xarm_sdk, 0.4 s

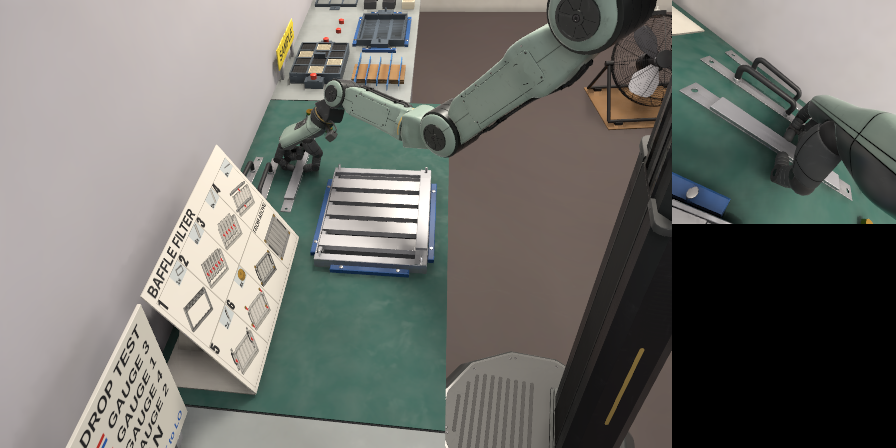R 697 -287 -1, 1 0 -100, 100 10 1, 10, tips 22 35 129, 24 75 130, 8 53 79, -13 49 71. Base. Camera 197 909 976, 24 -70 -67, -96 -27 -6
arm.set_servo_cartesian([697.0, -286.9, -1.5, 179.3, -0.1, 95.6])
arm.set_gripper_position(72)
arm.move_thumb(22.2, 35.2, 128.7)
arm.move_index(23.6, 75.2, 130.5)
arm.move_middle(8.1, 52.9, 78.8)
arm.move_ring(-13.3, 49.3, 70.8)
base.move(0.0, 0.0, 0.0)

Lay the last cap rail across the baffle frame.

arm.set_servo_cartesian([697.2, -287.2, 26.0, 179.3, 0.0, 95.6])
arm.set_gripper_position(0)
arm.move_thumb(22.6, 42.7, 125.8)
arm.move_index(24.8, 66.4, 126.6)
arm.move_middle(8.1, 53.9, 76.2)
arm.move_ring(-13.3, 49.8, 68.5)
base.move(0.1, 0.0, 0.0)
